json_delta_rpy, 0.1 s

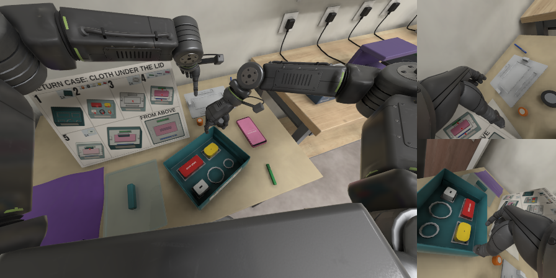R 428 -72 934, -3 3 -100, -24 97 4, 32, tips 13 9 104, 12 70 106, 6 36 62, -9 34 55, -19 34 49. L 571 -15 1020, 0 0 -100, -100 0 0, 81, tips 13 10 103, 18 -89 104, 3 -90 105, -11 -90 102, -24 -88 86. Base. Camera 124 -10 1349, 54 -7 -84, -12 -99 0

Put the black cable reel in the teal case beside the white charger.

{"right": {"position": {"x": 21.9, "y": -9.0, "z": -0.9}, "rotation": {"roll": 0.0, "pitch": -0.1, "yaw": -2.8}, "grip": 0.39}}
